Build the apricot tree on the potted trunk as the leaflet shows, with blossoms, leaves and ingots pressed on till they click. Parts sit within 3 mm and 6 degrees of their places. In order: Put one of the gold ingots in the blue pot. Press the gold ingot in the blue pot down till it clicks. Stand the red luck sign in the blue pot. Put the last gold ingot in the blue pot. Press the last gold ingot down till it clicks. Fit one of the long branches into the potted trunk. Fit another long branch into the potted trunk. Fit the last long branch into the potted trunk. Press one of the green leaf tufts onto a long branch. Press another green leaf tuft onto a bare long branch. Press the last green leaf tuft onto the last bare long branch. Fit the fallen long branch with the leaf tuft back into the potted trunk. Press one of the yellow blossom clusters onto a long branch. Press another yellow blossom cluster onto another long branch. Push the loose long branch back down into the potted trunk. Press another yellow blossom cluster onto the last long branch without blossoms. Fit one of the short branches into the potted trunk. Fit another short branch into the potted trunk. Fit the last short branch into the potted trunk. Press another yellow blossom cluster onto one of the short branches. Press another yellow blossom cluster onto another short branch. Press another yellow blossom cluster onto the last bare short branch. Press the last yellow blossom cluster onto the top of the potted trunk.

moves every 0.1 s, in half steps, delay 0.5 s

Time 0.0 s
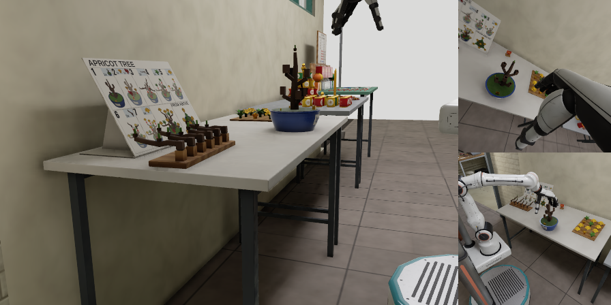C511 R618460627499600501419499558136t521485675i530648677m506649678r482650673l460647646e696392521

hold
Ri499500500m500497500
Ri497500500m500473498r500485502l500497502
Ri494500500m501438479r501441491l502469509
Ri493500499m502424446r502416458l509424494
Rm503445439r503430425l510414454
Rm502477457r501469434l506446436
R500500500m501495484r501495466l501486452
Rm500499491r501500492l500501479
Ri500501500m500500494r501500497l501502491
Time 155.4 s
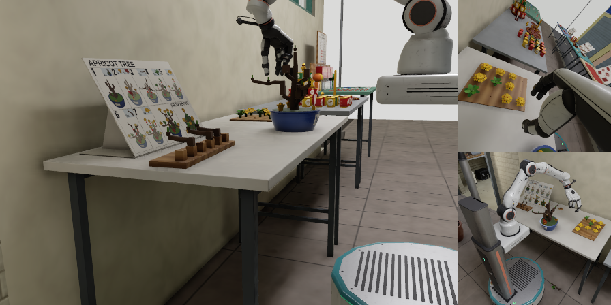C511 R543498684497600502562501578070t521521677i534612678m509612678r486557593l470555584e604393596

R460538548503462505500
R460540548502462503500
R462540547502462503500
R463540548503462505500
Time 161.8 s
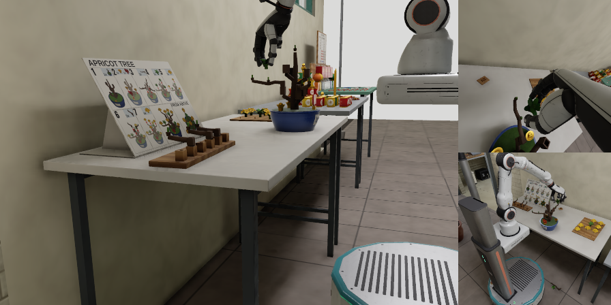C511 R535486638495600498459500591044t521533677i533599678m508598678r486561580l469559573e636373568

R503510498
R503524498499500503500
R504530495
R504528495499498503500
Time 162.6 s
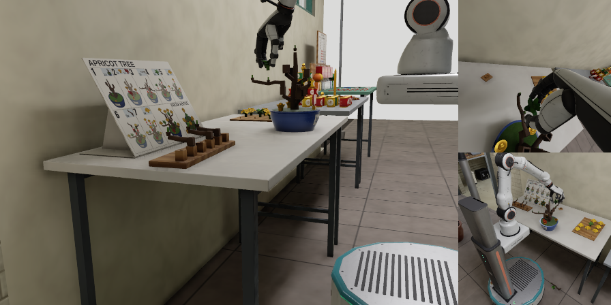C511 R536491636495600495459502591044t521533677i533599678m508598678r486561580l469559573e635373568

R502510499
hold
hold
hold
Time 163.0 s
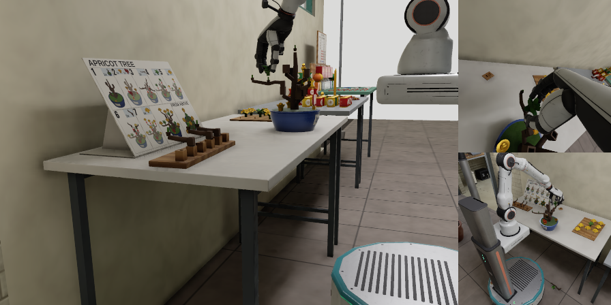C511 R536495636494600496458502591044t521534677i533599678m508598678r486561580l469559573e633374569

hold
R503498501
hold
R503500501
hold
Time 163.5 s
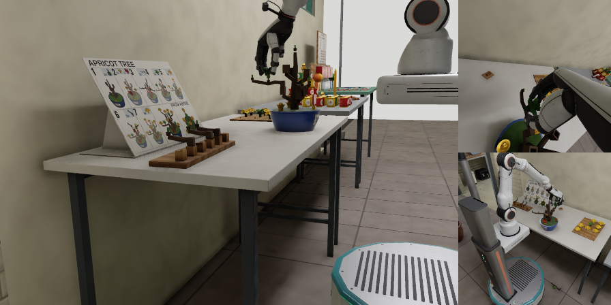C511 R536496636494600496458501591044t521533677i533599678m508598678r486561580l469559573e633374570

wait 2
R502508499
R502518499
R502524499
R504528500
R506528499
R508520498
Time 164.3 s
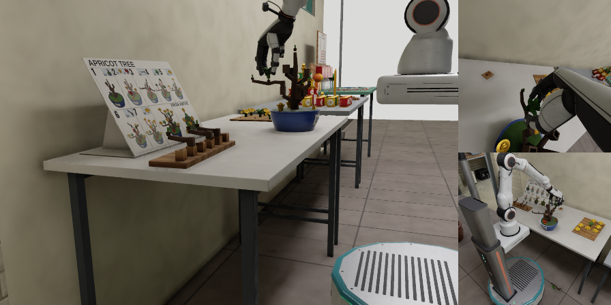C511 R536497636494600496458501591044t521533677i533599678m508598678r486561580l469559573e632374570

R502498499t503527493i499487497
R499472503t501519495i499487497m500496500
R497476504
Rt501519495i498486497m500496500
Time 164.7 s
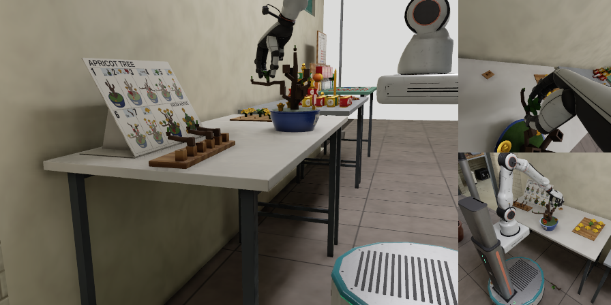C511 R536500636494600496458502591039t521536676i533598678m508594677r486561580l469559573e630374571

Rm500497499
hold
Rt501515496i499490498m500498499
R501494502t500505499i500497499m500499500
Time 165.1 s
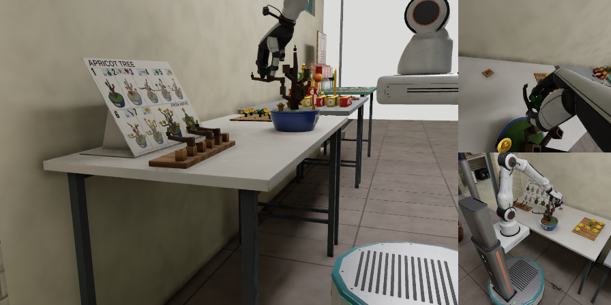C511 R536499636494600495459502591023t522545675i533594677m508584675r486561580l469559573e631374570

R501492502t500499500i500501500m500501500
Rt500499500i500501500m500502500
Rt500498500i500501500m500502500
Rt500498500i500502500m500503500
Rt500494500i500506500m500508501r500499502l500499502
R500496500t500486501i500512500m500517502r500498506l500500504
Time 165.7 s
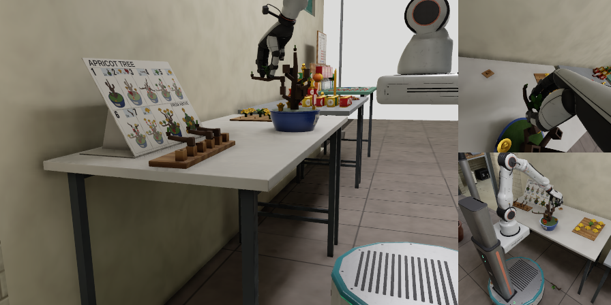C511 R536499636494600495458502591024t522544675i533595678m508584675r486561580l469559573e632374570

R500484500t500482501i500516500m501522502r500498505l501497507
R501468502t500485501i500513500m501518502r500498509l501499504
R501452511500502500500i500506500l502497505
R503444526i500499500r500499507l501498504
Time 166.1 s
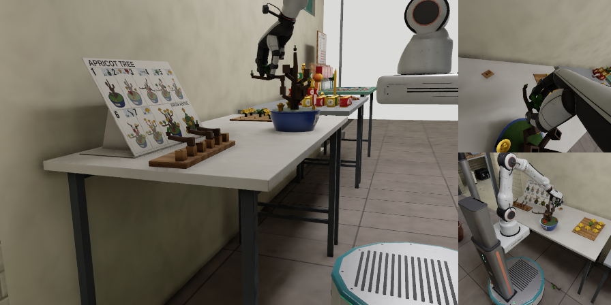C511 R536498636494600496458502591030t522541675i533597678m508587675r486561580l469559573e632374570

R504452555501504497500r500500503l501498504
R504470580501504497500r500500502l500500502
R504494597501504497500r500500501l500501502
R503512599502504499500
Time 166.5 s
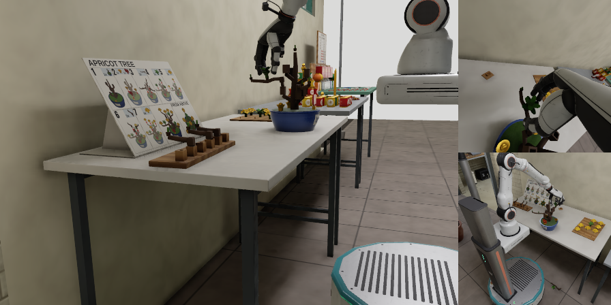C511 R536493636494600496458501591068t522523676i533614678m509610678r486558588l469557579e634373569

R501532596503504498500
R499544592503504498500
R497552589504504500500
R497554589504504500500
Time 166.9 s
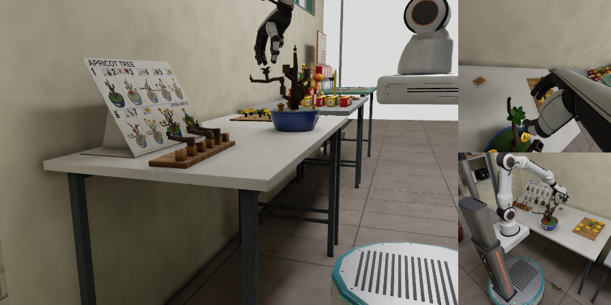C511 R536485650495600496461502592070t522521677i533612678m509612678r486557593l470555584e632374573

R498556586504504500500
R498556586504504500500
R500556585504504500500
R500556585
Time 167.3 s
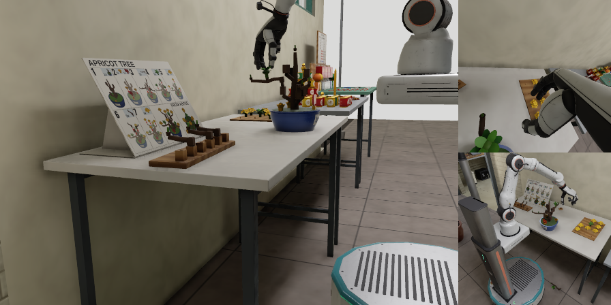C511 R536493671498600496463503593070t522521677i533612678m509612678r486557594l469556585e622380586

R499558583505502502500
R500558585504504500500
R500556585504504500500
R499556583
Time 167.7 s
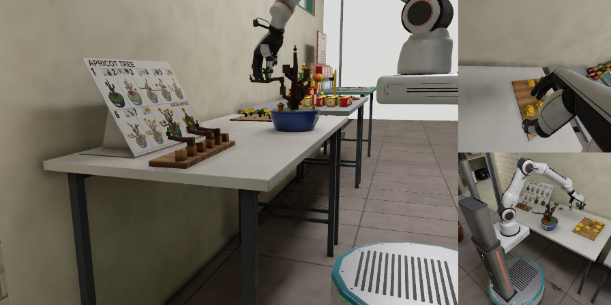C511 R535505691499600497466503594070t522521677i533612678m509612678r486557594l469556585e613390600

R499556581505502502500
R499552576
R500540557
R499524535
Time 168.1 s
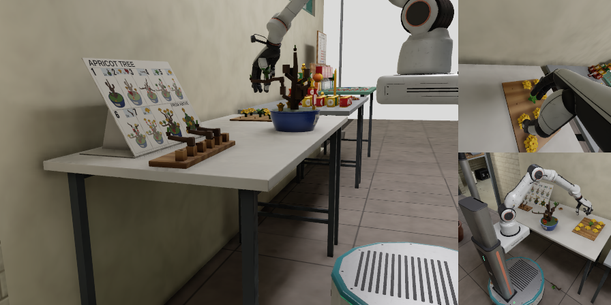C511 R535518710500600497467502594070t522521677i533612678m509612678r486557594l469556585e607404614

R500508516
hold
hold
hold
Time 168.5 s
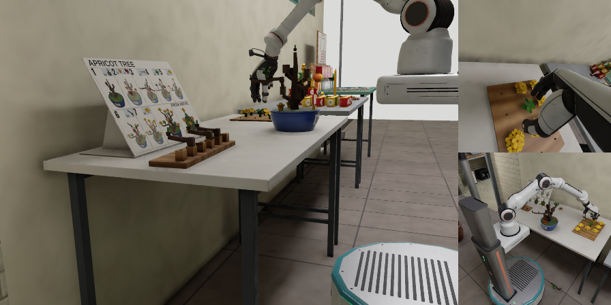C511 R535530727500600498468502595070t522521677i533612678m509612678r486557594l469556585e604420625

hold
hold
hold
R500496496
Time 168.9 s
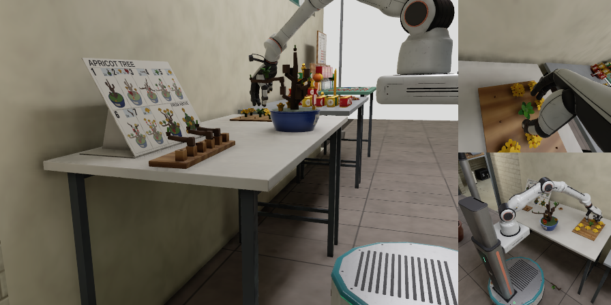C511 R535532730500600499468501595070t522521677i533612678m509612678r486557594l469556585e604422626

hold
hold
hold
R500516500t500505500i500495500m500495500
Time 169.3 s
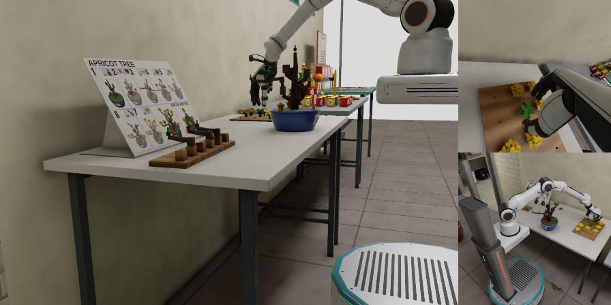C511 R535532730500600500468500595070t522521677i533612678m509612678r486557594l469556585e604421626

R500532500
R502538499m500495500
R502528499t499504500i500496500m500495500
R502520499502500499500t499504500i500496500m500495500
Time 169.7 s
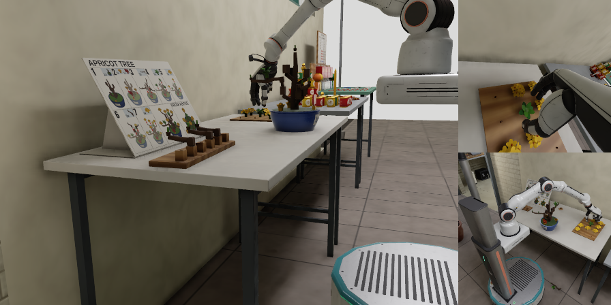C511 R534532730500600500468500595070t522521677i533612678m509612678r486557594l469556585e604421625

R502516499i500496500m500495500
R501510497t500504500i500496500m500495500
R501504497t500504500i500496500m500495500
Rt500504500i500496500m500495500
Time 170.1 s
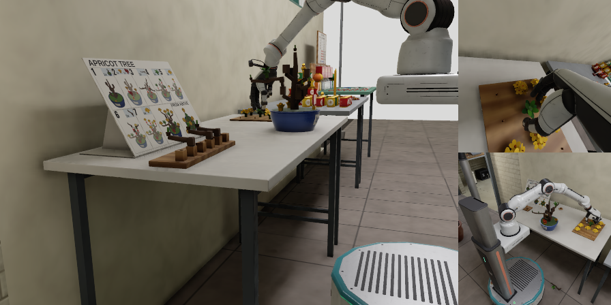C511 R534540730500600500468500595059t522526677i533607678m509606678r486557594l469556585e603426627

Rt500499500i500496500m500500499
Ri500496501
Rt500504499i500501500m500498499
Rt501510498i500499499m500495499r500500498l501500498
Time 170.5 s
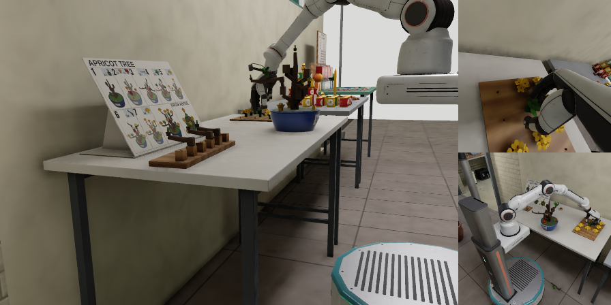C511 R534542731500600500468500595049t521530677i533601678m509599678r486557594l469556585e602427628

Rt501514498i500497499m500493499r500500496l501501496
R502496499t501517497i499493498m500491498r500500496
R502480499t502524494i499488497m499487496r500500496l501501496
R501462497500502500500t502526494i498487497m499485495r500500496l501501497
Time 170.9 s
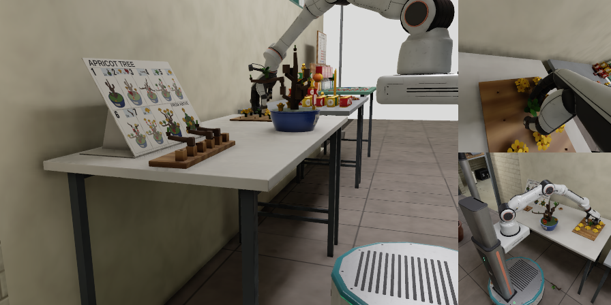C511 R534543731500600500468500595048t521529677i534599679m509599677r486557594l469556585e602427628

R499444487500504500500t502527493r500500496l501501497
R498434469500506500500r500501496l500501497
R497426446500510500500i499487497r500501496l500500497
R497424426499516498500r500501496l500501497
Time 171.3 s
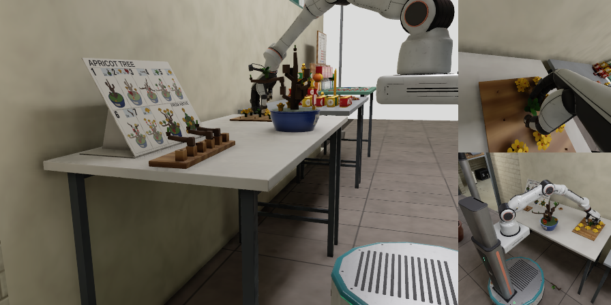C511 R534541731500600500468500595045t522533676i534599678m509598678r486557589l470557580e602427627

R497424412499518498500
R495426406499520498500r499501497l500501497
R499432404499520498500
R499438404499520498500
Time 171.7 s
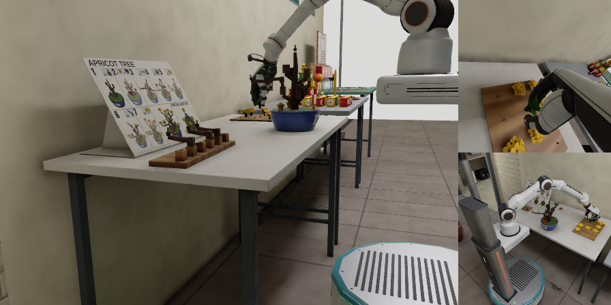C511 R534528724499600501473499596044t522533676i533599678m508598678r486558584l470558576e604415621

R500444402496520497500t501526493r500502499
R500446399496520497500
R501450396496520497500
R501452396498520497500
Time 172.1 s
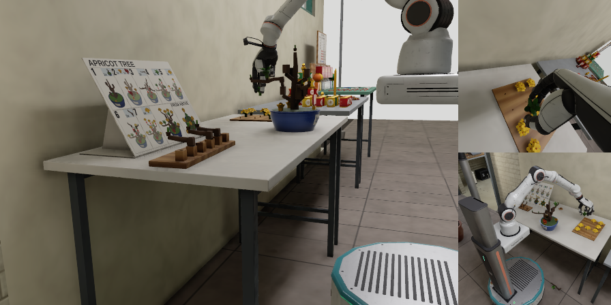C511 R533512705499600502488498599044t522533676i534599678m508598678r486558580l469559573e606399606

R498454395498520497500
R496454395497518499500
R494452396497520499500
R493450398496520497500
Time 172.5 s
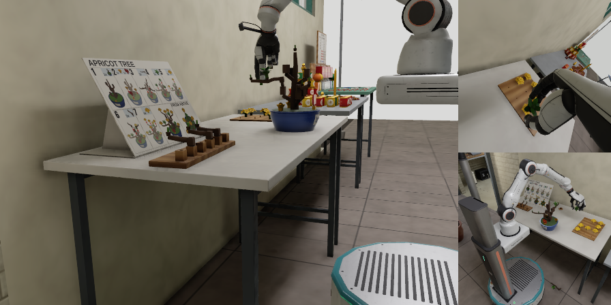C511 R533500683498600502504498600044t522533676i534599678m508598678r486560580l469559572e610388592

R490450397496520497500
R493452398496520497500
R498454395496520497500
R504458392496522497500
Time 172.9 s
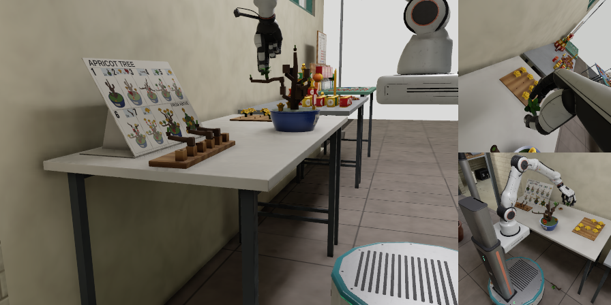C511 R532489658498600503521498598044t522533676i534599678m508598678r486560580l469559572e614382580

R516470394497522499500
R528484395497522499500
R545498397496520497500
R555512402498520497500
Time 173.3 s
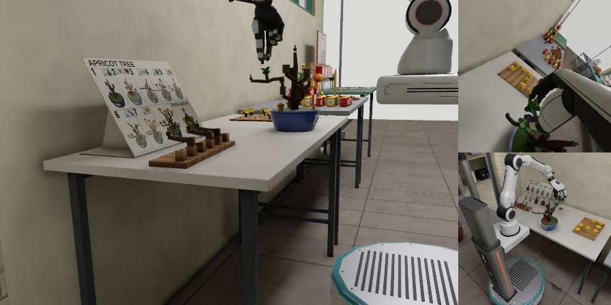C511 R531479638498600503534498594044t522533676i534599678m508598678r486560580l469559572e617379572

R568526413499520498500
R574538428497520499500
R579548449496518497500
R576554468496516497500
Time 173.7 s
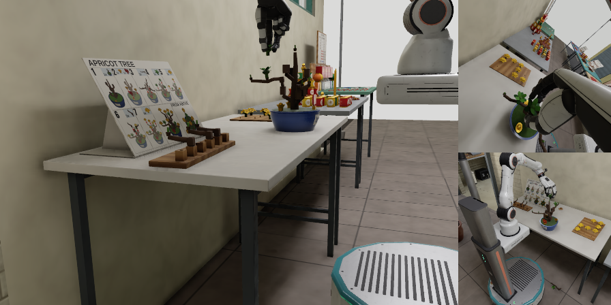C511 R537476615498600503549498587044t522533676i534599678m508598678r486560580l469559572e622376565

R562546484496514497500
R538528495
R519514501499504498500
R507504501499502498500
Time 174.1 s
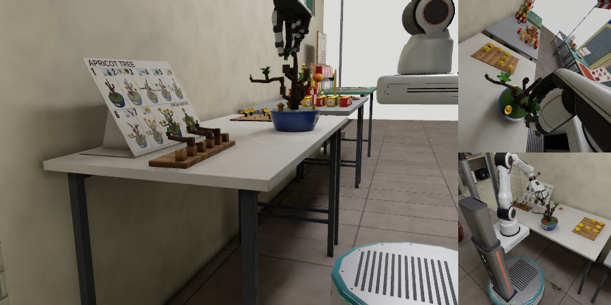C511 R552484600498600504561498579044t522533676i534599678m508598678r486560580l469559572e629374562

hold
hold
Rt500526494m500485495r499501499
hold
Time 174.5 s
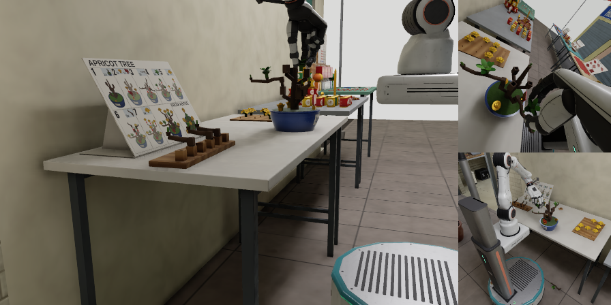C511 R562491597499600503566498575044t522533676i534599678m508598678r486560580l469559572e631374561

R502500503
hold
R504500503
hold
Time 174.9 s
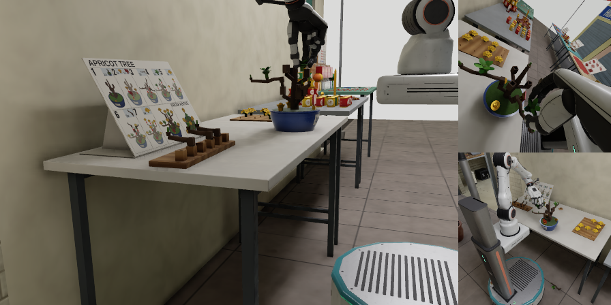C511 R562491597500600503567498575044t521533676i534599678m508598678r486560580l469559572e631374561

hold
hold
R503520501498498501500
R504538503497498504500
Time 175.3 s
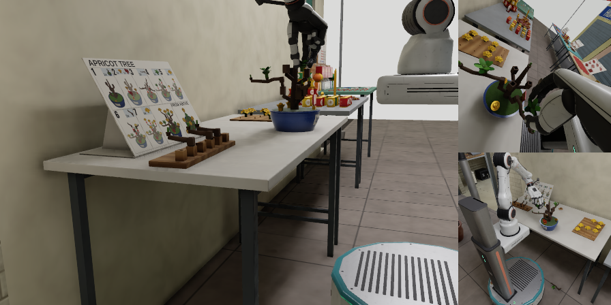C511 R562491598500600503567498575044t520533676i534598678m509598678r485561579l469559572e631374561

R504532503
R503516501
R503512501t502526494m500485494
R503514501
R501508502
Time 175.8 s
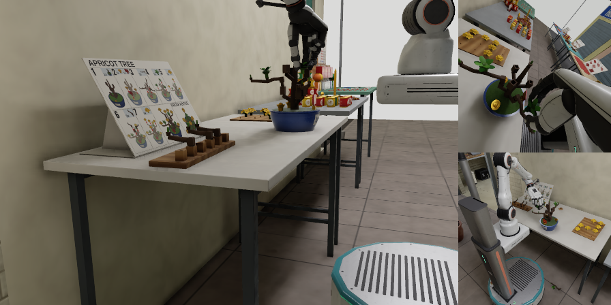C511 R562496598499600502566499575044t520533676i534598678m509598678r485561579l469559572e630374562

hold
hold
R503508501
R503520501
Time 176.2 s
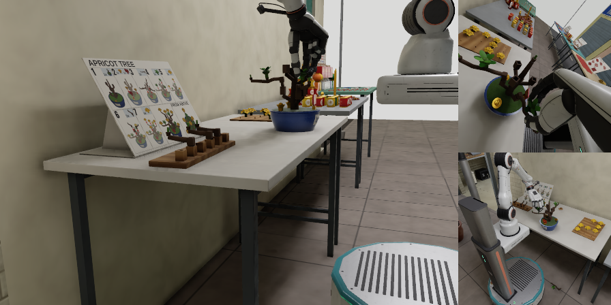C511 R562500598498600502566500575044t521532676i534598678m509597677r485561579l469559572e628374562

R501526502t503527494
R501526502
R502524503t503529493i499490498m499488497
R502518503499498498500
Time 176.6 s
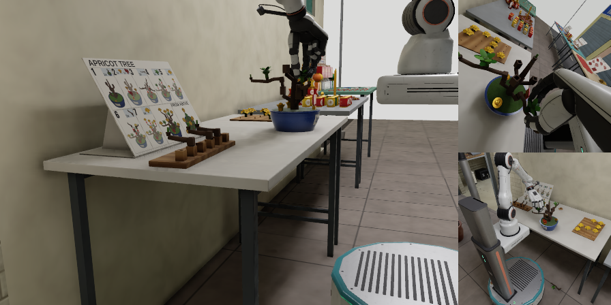C511 R562501598498600502566500575044t521532676i534598678m509597677r485561579l469559572e627375562

R502506503
R502494503
R502494503
hold
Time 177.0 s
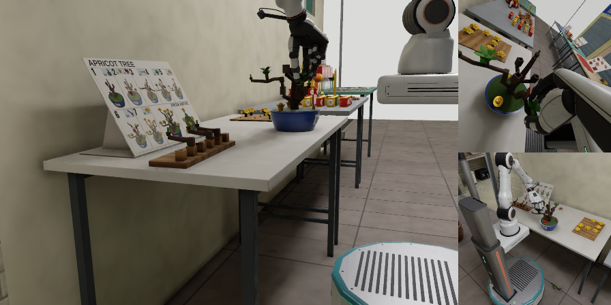C511 R562503598498600502566500575044t520531677i534596677m509596676r485561579l469559572e625375562

hold
R503498501t501514497i499494499m500493498
Rt500499500i500499500m500499500
Ri500501500m500501500
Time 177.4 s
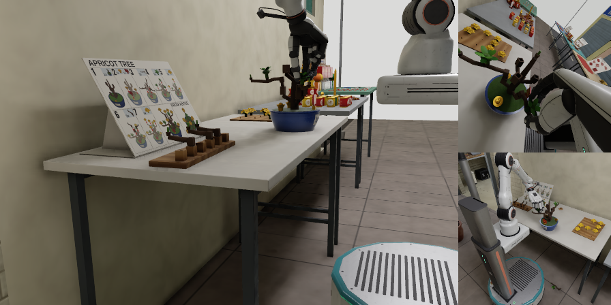C511 R562502598499600502565500576044t520532676i534598678m508597677r485561579l469559572e626375562

R501498502t500499500i500502500m500502500
Rt500499500i500502500m500502500
Rt500498500i500503500m500503500
R502496499t500492500i500508500m500509500r500500504l501498504
R502482499t501490500i500511500m500512500r500498505l500498505
R503466501t501493500r500497510l501498508
R508448507500498500500l501499506
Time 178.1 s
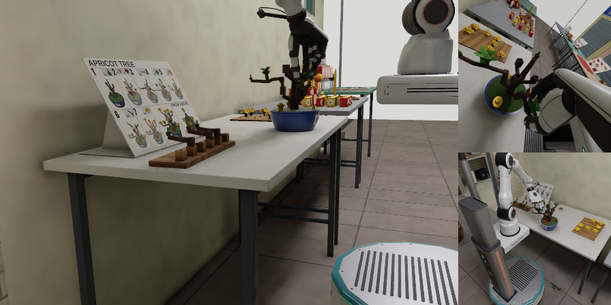C511 R562502598499600502565500576048t520530677i534600678m508599678r485561579l469559572e626375562

R515434514500494500500r500500505l500500504
R520422532500484500500i499501500r500500503l500500502
R523418553500476500500r500500503l501500502
R524426571500470500500l501500502
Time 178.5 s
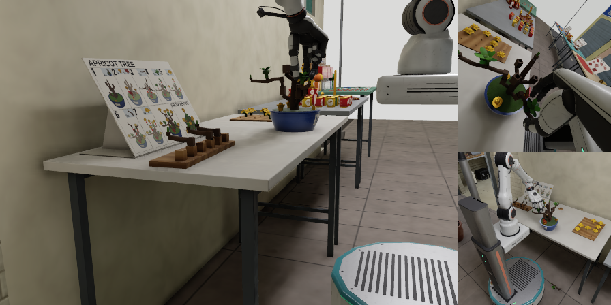C511 R562499598498600502565500576067t521521677i534610678m508610678r486559584l469557576e629374562

R519434583500466500500r500499502l501500502
R515444592503462501500l501499501
R511454593503462501500
R506466596503464501500
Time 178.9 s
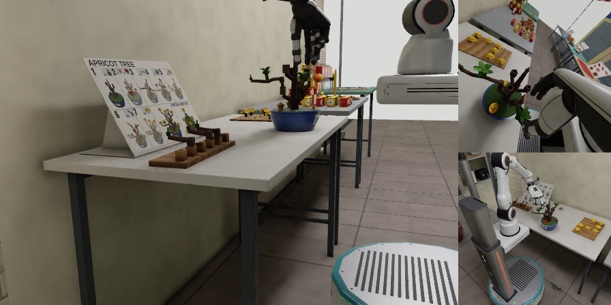C511 R565484603498600501558500581071t521520677i534612678m508612678r486558591l469556582e644372561

R500476601504462503500
R493488602504462503500
R487498604504464503500
R479510606504464503500
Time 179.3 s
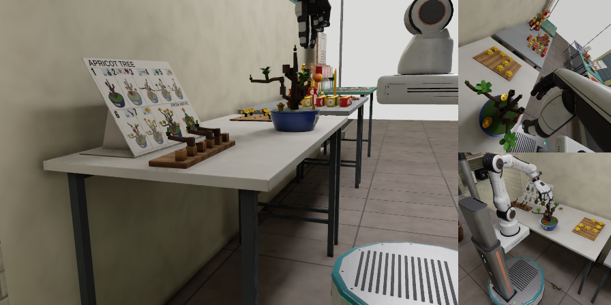C511 R569469624497600499531501595071t521520677i533612678m508612678r486557594l470555584e657372557

R477518605504462503500
R476526603505462504500
R476530601503464505500
R481530596503466505500
